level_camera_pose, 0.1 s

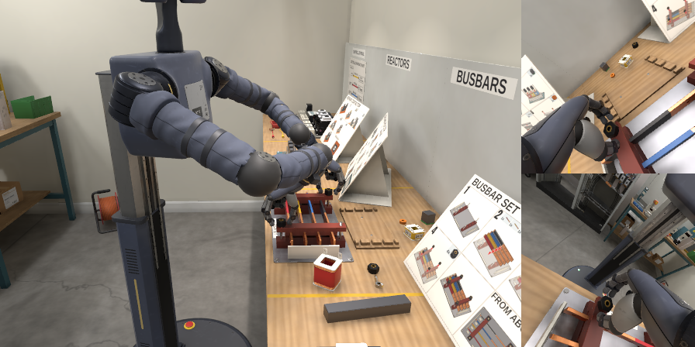R 53 524 986, 0 100 0, -100 0 8, 36, tips 15 22 124, 24 72 125, 6 73 125, -10 41 66, -21 40 59. L 229 524 1207, 0 100 -1, -100 0 9, 36, tips 15 -21 124, 23 -72 125, 7 -72 125, -10 -40 66, -21 -39 59. Base. Camera 1464, 0 36 93, 100 1 0
R513631496500600500400500508036t500500500i500500500m500500500r500500500l500500500 L557631552500600499400500509036t500500500i500500500m500500500r500500500l500500500 B500500500

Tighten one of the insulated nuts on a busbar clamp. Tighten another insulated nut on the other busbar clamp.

R513631497500600500400500508036l499500500 L557631552500600500400500508036t500501500l501500500
